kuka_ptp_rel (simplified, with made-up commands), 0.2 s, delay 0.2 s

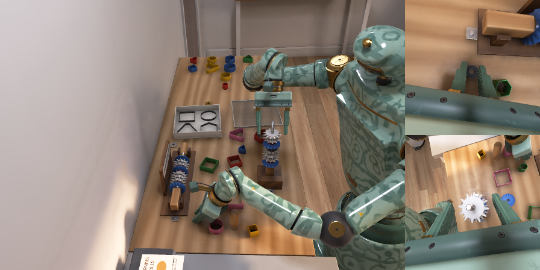R joints 90 32 -44 126 -130 118 -24, 447 -56 223, 17 52 -83, 95 -31 0, 71. L joints 77 11 -55 70 67 -84 -136, 720 40 16, 49 -26 -83, -45 -89 2, 20. Torso joints 179. Base. Camera 818 816 937, -13 -78 -61, -97 22 -6

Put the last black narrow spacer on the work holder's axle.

R: PTP_REL {A1 -0.21, A2 5.22, A3 4.04, A4 1.30, A5 4.49, A6 0.93, A7 -2.73}
L: PTP_REL {A1 1.88, A2 0.92, A3 0.61, A4 4.29, A5 4.64, A6 -6.39, A7 3.76}
L: GRIP(0.0)
